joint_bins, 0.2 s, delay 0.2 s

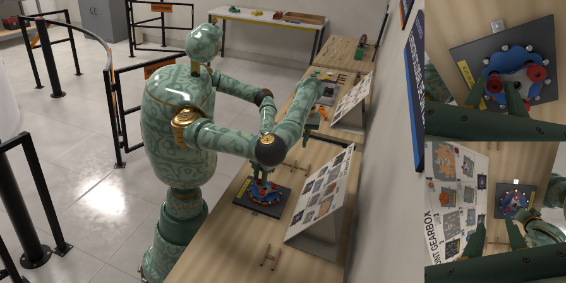R joints 106 39 -78 103 -128 135 111, 445 -178 344, 1 0 -100, -100 9 -1, 36. L joints 81 0 -101 95 -134 97 105, 345 -72 71, 0 -1 -100, 60 -80 0, 36. Torso joints 382. Base. Camera 166 -1167 968, -3 84 -54, 100 6 4

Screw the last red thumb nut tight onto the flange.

128 128 128 128 128 128 128 84 128 128 128 128 128 128 129 0 128 128 128 128
